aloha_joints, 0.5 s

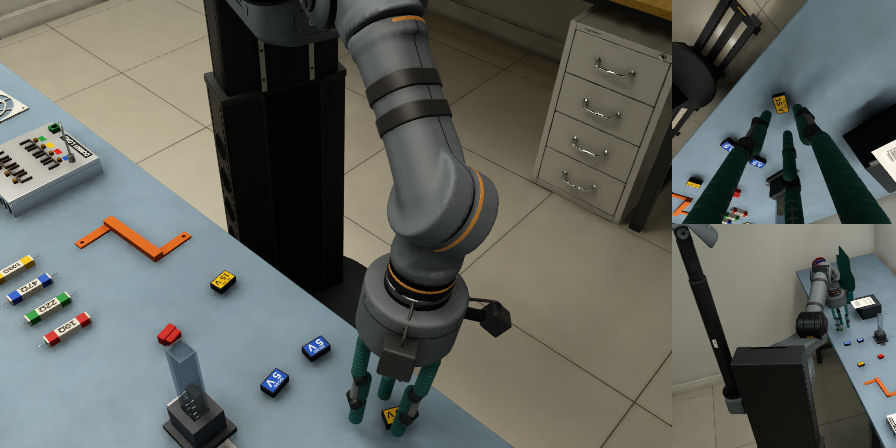R joints 41 -37 72 56 -27 62 56, 659 -179 36, -2 -13 -99, 94 32 -6, 40. Torso joints 862. Base. Camera 1013 -406 705, -66 32 -68, 44 90 0
[0.723, -0.650, 1.256, 0.981, -0.463, 1.081, 0.977, 0.31, 0.862, 0.000, 0.000, 0.000]

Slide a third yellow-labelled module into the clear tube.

[0.748, -0.683, 1.315, 0.934, -0.459, 1.065, 0.985, 0.31, 0.863, 0.000, 0.000, 0.000]
